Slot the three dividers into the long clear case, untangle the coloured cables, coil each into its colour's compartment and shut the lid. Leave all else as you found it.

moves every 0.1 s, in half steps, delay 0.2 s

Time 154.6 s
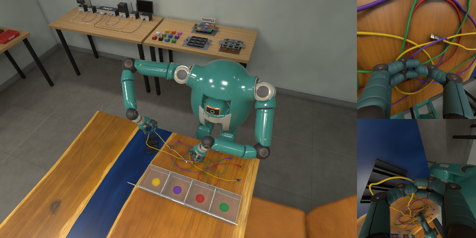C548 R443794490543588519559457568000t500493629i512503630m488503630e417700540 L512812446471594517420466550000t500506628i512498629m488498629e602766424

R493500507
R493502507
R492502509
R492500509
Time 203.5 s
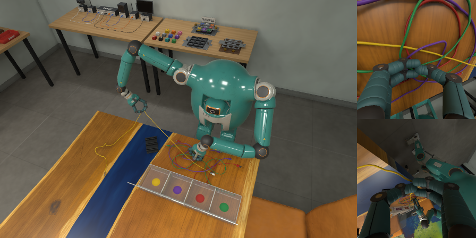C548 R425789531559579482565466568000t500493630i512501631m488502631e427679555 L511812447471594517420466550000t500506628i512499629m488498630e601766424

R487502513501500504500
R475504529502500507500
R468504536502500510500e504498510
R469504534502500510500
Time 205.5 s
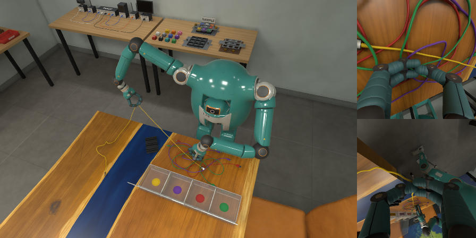C548 R413784546547587485570473566000t500493630i512501631m488502631e430674558 L511812447471594517420466550000t500506628i512499629m488498630e601766425

R492488509
R497496503
hold
hold
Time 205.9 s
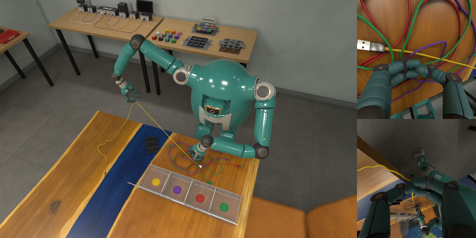C548 R410780549545588486570475566000t500493630i512501631m488502631e432672558 L511812447471594517420466550000t500506628i512499629m488498630e601766425

hold
hold
hold
hold
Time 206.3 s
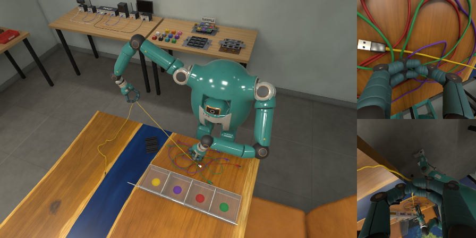C548 R410780549545588486570475566000t500493630i512501631m488502631e432672558 L510812447471594517420466550000t500506628i512499629m488498630e601766425

hold
hold
hold
hold
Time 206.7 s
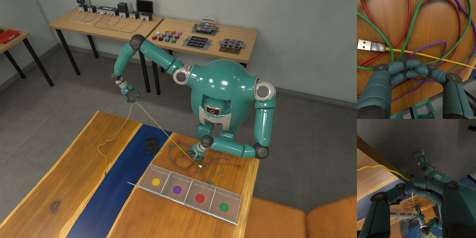C548 R410780549545588486570475566000t500493630i512501631m488502631e432672558 L510812447471594517420466550000t500506628i512499629m488498630e601766425

hold
hold
hold
hold
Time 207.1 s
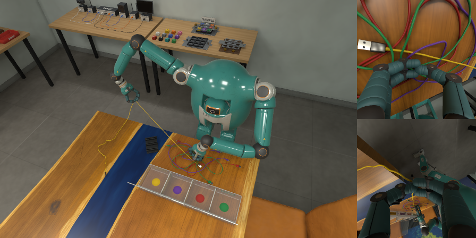C548 R410780549545588486570474566000t500493630i512501631m488502631e432672558 L510812447471594517420466550000t500506628i512499629m488498630e601766425

R497500503
R493500507
R492498509
R490498507
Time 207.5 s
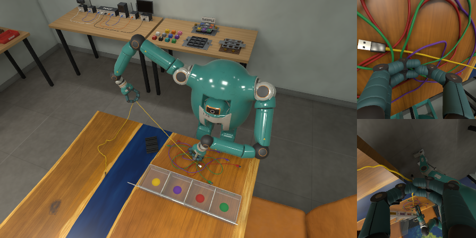C548 R410780549545588486570475566000t500493630i512501631m488502631e431672558 L511812447471594517420466550000t500506628i512499629m488498630e601766425

R490498507
R492500509
R492498509
R492498509
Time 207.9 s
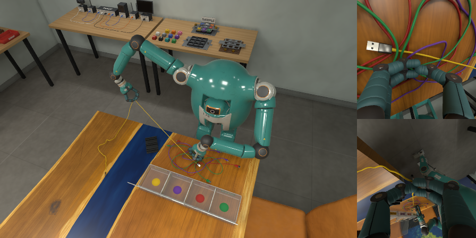C548 R408779551545588486570474566000t500493630i512501631m488502631e431673558 L510812447471594517420466550000t500506628i512499629m488498630e601766425

R492498509
R490500507
R492500509
R492498509
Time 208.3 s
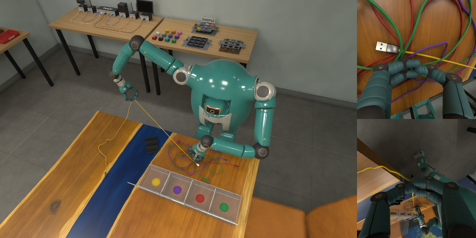C548 R406779553545588486570475566000t500493630i512501631m488502631e430674558 L510812447471594517420466550000t500506628i512499629m488498630e601766425

R492498509
R492498509
R492498509
R490498507 L499508501
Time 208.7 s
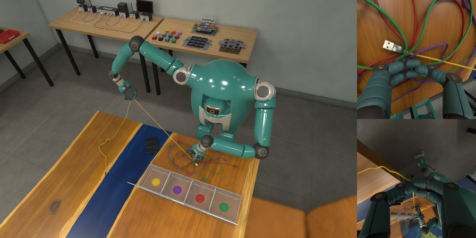C548 R405779555545588486570474567000t500493630i512501631m488502631e430675558 L510812447471594517420466550000t500506628i512499629m488498630e601766425

R490498507
R492498509 L499506501
R492498509
R494500506
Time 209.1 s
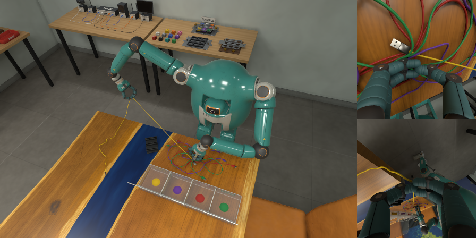C548 R403778556545588486570474566000t500493630i512501631m488502631e429675558 L510812447471594517420466550000t500506628i512499629m488498630e601766425

hold
hold
hold
hold
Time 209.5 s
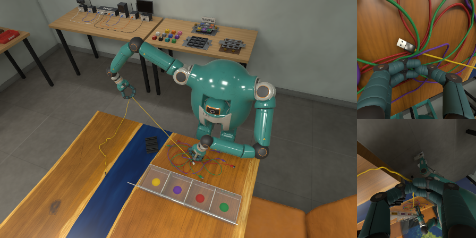C548 R402778557545588486570474566000t500493630i512501631m488502631e429676558 L510812447471594517420466550000t500506628i512499629m488498630e601766425

hold
hold
R497480486497498500500
R494460472493494502500
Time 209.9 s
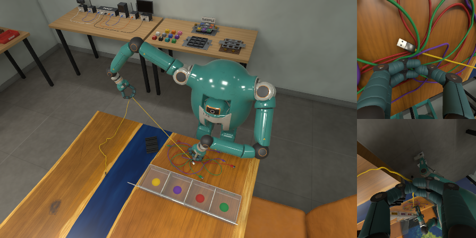C548 R402778557545588486570474566000t500493630i512501631m488502631e429676558 L510812447471594517420466550000t500506628i512499629m488498630e601766425

R494444460490492502500
R494436452489490500500
R492432451487490499500
R492434451487490499500
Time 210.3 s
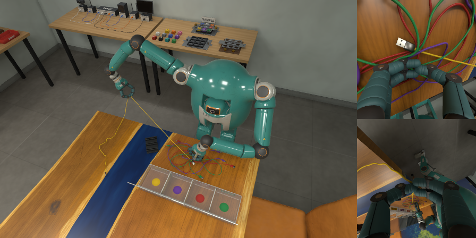C548 R401768550545588483567479571000t500493630i512501631m488502631e433670559 L510812447471594517420466550000t500506628i512499629m488498630e600766425

R492434451486490500500
R495432451486490500500
R496432449484490502500
R498434448483488503500
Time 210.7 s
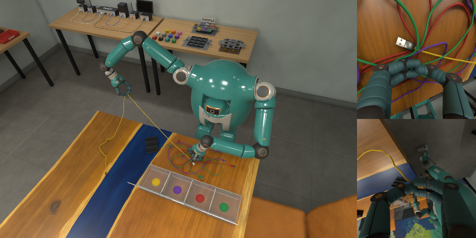C548 R400753539546586478561486578000t500493630i512501631m488502631e437665559 L510812447471594517420466550000t500506628i512499629m488498630e600766425

R499436449479488505500
R502436449476486507500e517492517
R502434449473486507500
R503436448472486509500
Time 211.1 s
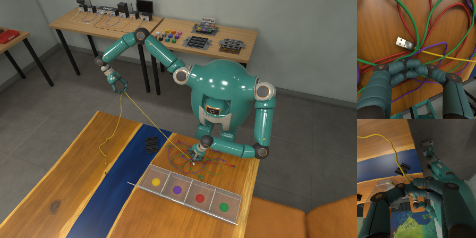C548 R399739528546584471554500584000t500493630i512501631m488502631e440662561 L510812447471594517420466550000t500506628i512499629m488498630e600766425

R503436448472486509500
R506436448473486507500
R506438448473488507500
R505442452475488509500
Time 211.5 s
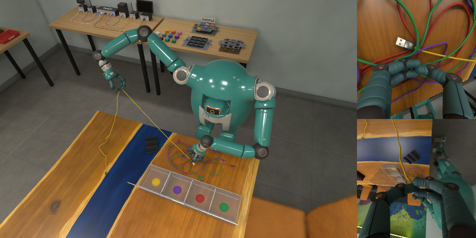C548 R400724516544580459544521588000t500493630i512501631m488502631e443661564 L510812447471594517420466550000t500506628i512499629m488498630e600766424

R504454462479490507500 L499508501
R501470476486494503500
R498486487493498502500 L499506501
hold
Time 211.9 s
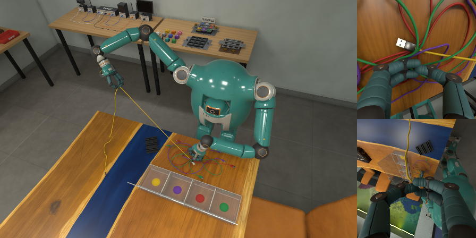C548 R402713506543575450535538586000t500493630i512501631m488502631e444662565 L510812447471594517420466550000t500506628i512499629m488498630e600766425

hold
hold
R500500500
hold
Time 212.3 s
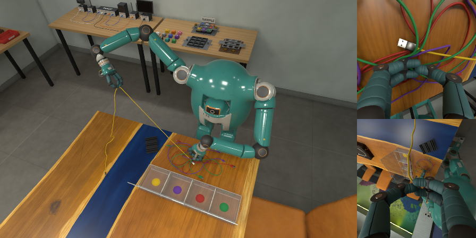C548 R402712505543574449534539585000t500493630i512501631m488502631e444662566 L510812447471594517420466550000t500506628i512499629m488498630e600766424

hold
hold
hold
hold
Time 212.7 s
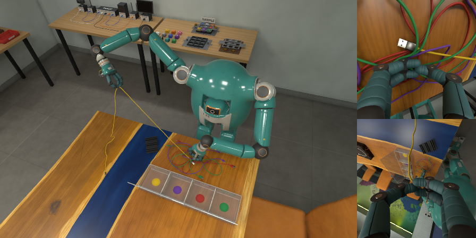C548 R402712505543574449534539585000t500493630i512501631m488502631e444662566 L510812447471594517420466550000t500506628i512499629m488498630e600766424

hold
R496500501
R494496503
R493494504
R493494504
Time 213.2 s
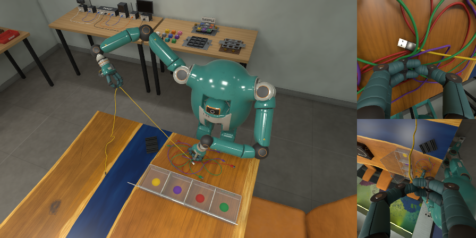C548 R401712505543574449534539585000t500493630i512501631m488502631e444662565 L510812447471594517420466550000t500506628i512499629m488498630e600766424

R490494504
R490494504
R492494503
R493492504
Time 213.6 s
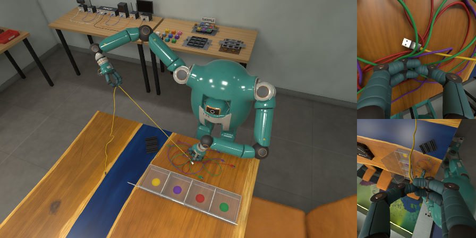C548 R400710507543574449534539585000t500493630i512501631m488502631e443662565 L510812447471594517420466550000t500506628i512499629m488498630e600766424

R492492506
R490494504
R492494503
R492494503
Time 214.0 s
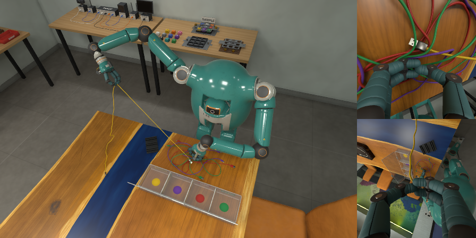C548 R398708508543574449534539585000t500493630i512501631m488502631e442663564 L510812447471594517420466550000t500506628i512499629m488498630e600766424

R492492506
R492494506
R492494503
R493496502
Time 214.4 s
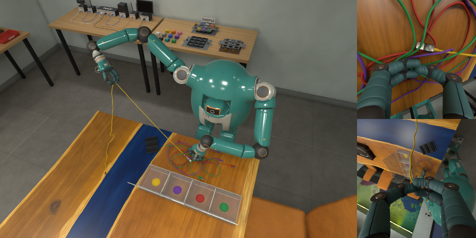C548 R397707509543574449534539585000t500493630i512501631m488502631e441663564 L510812447471594517420466550000t500506628i512499629m488498630e600766424

hold
hold
R500500500
hold
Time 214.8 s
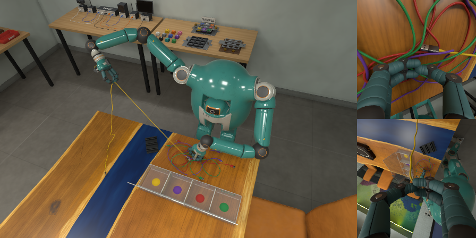C548 R396706509543574449534539585000t500493630i512501631m488502631e440664563 L510812447471594517420466550000t500506628i512499629m488498630e600766424

hold
hold
hold
hold
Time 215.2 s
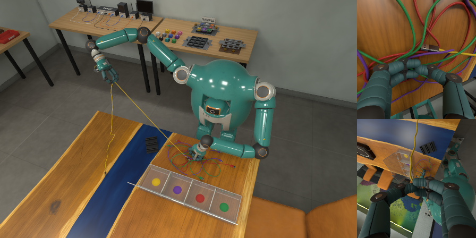C548 R396706509543574449534539585000t500493630i512501631m488502631e440664563 L510812447471594517420466550000t500506628i512499629m488498630e600766424

hold
hold
hold
hold
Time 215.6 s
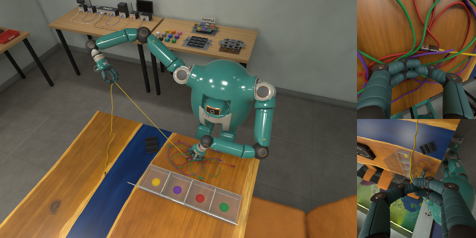C548 R396706509543574449534539585000t500493630i512501631m488502631e440664563 L510812447471594517420466550000t500506628i512499629m488498630e600766424

hold
hold
hold
hold
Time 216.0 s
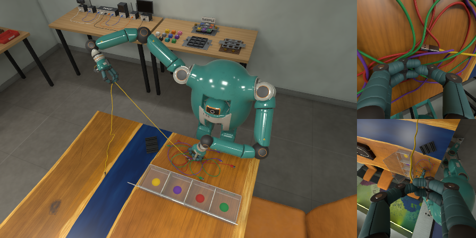C548 R396706509543574449534539585000t500493630i512501631m488502631e440664563 L510812447471594517420466550000t500506628i512499629m488498630e600766424

hold
hold
hold
hold
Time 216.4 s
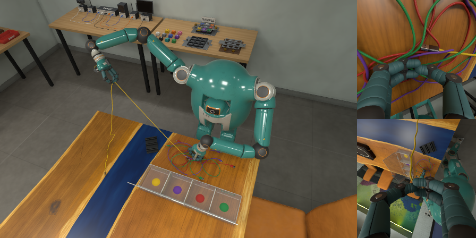C548 R396706509543574449534539585000t500493630i512501631m488502631e440664563 L510812447471594517420466550000t500506628i512499629m488498630e600766424

hold
hold
hold
hold
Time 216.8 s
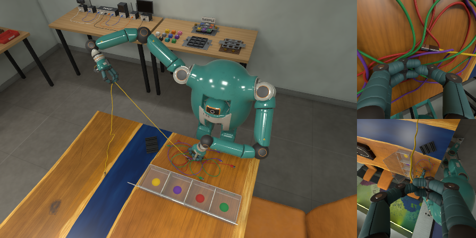C548 R396706509543574449534539585000t500493630i512501631m488502631e440664563 L510812447471594517420466550000t500506628i512499629m488498630e600766424

hold
hold
hold
hold
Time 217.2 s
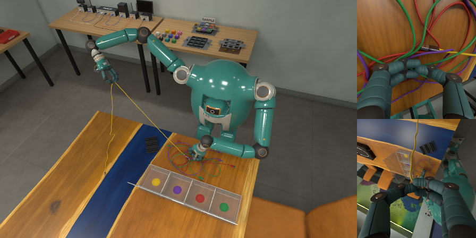C548 R396706509543574449534539585000t500493630i512501631m488502631e440664563 L510812447471594517420466550000t500506628i512499629m488498630e600766424

hold
hold
R503514520508502494500
R509530542517506488500
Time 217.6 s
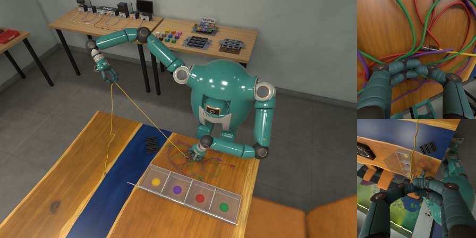C548 R396706509543574449534539585000t500493630i512501631m488502631e440664563 L510812447471594517420466550000t500506628i512499629m488498630e600766424

R515542559524510484500
R518550570528512483500
R519552575531512483500
R519552575532512481500
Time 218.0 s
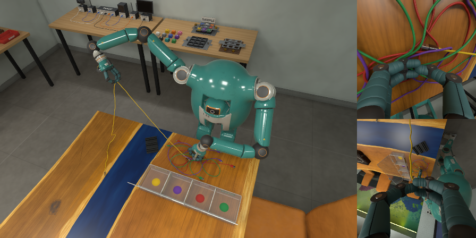C548 R398713519548576456542524588000t500493630i512501631m488502631e442662564 L510812447471594517420466550000t500506628i512499629m488498630e600766424

R522552575532512478500
R527550573531510480500
R534546572532510484500
R538542570532510487500
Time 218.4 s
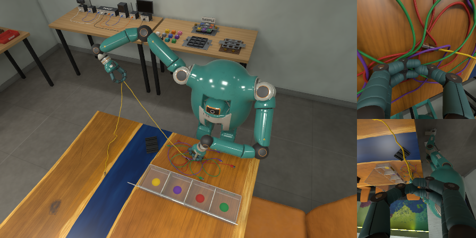C548 R404725536556577470552496585000t500493630i512501631m488502631e442661563 L510812447471594517420466550000t500506628i512499629m488498630e600766424

R543538567531508491500
R545534563530506495500
R550530560531506497500
R553528560530506495500
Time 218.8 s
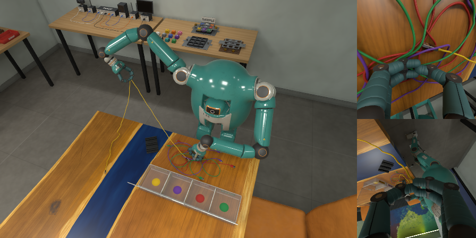C548 R413734552561577483556472578000t500493630i512501631m488502631e446658563 L510812447471594517420466550000t500506628i512499629m488498630e600766424

R555526559530506495500
R552524556528506497500
R539518543523504497500
R526512528514504497500
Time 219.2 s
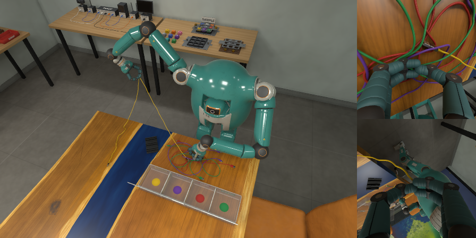C548 R425740565563577498559454566000t500493630i512501631m488502631e450653561 L510812447471594517420466550000t500506628i512499629m488498630e600766424

R512506514507502498500
hold
hold
hold
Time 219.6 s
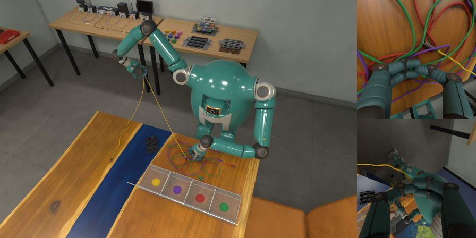C548 R430742571564576503560447560000t500493630i512501631m488502631e450652560 L510812447471594517420466550000t500506628i512499629m488498630e600766424

hold
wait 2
R497500503
R496498507
R494496509
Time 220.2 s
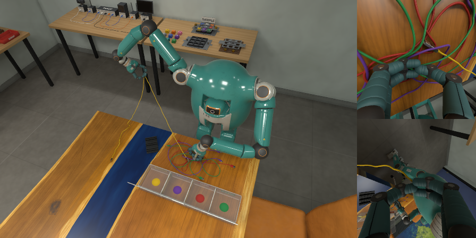C548 R430742571564576503560447561000t500493630i512501631m488502631e450652560 L510812447471594517420466550000t500506628i512499629m488498630e600766424

R494494509
R494494509
R494496509
R493496510
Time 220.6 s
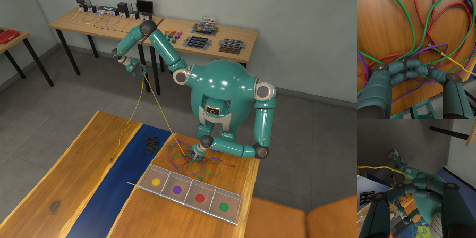C548 R429741573564576503560447561000t500493630i512501631m488502631e450652560 L510812447471594517420466550000t500506628i512499629m488498630e600766424

R493496510
R494496509
R496496507
R494494509
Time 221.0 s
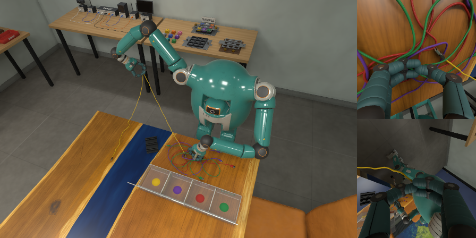C548 R428740575564576503560447561000t500493630i512501631m488502631e450653560 L510812447471594517420466550000t500506628i512499629m488498630e600766424

R494494509
R494496509
R494496509
R494496506
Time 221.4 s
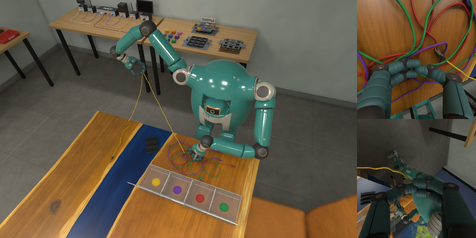C548 R427739577564576503560447561000t500493630i512501631m488502631e449653561 L510812447471594517420466550000t500506628i512499629m488498630e600766424

R497498503
hold
hold
hold
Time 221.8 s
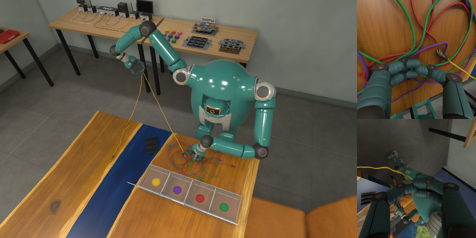C548 R426738578564576503560447561000t500493630i512501631m488502631e449654561 L510812447471594517420466550000t500506628i512499629m488498630e600766424

hold
hold
hold
hold
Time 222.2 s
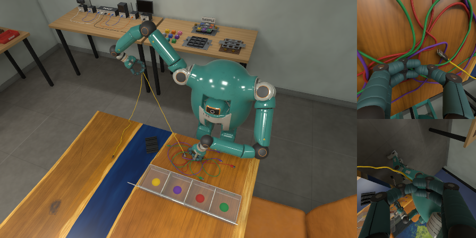C548 R426738578564576503560447561000t500493630i512501631m488502631e449654561 L510812447471594517420466550000t500506628i512499629m488498630e600766424

R493496510
R488490519
R486488523
R486488523
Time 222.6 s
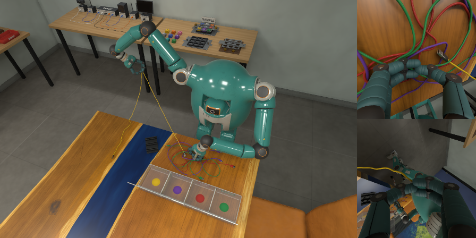C548 R425737580565576503559447561000t500493630i512501631m488502631e449654561 L510812447471594517420466550000t500506628i512499629m488498630e600766424

R486488523
R486488523
R486488523
R486488523
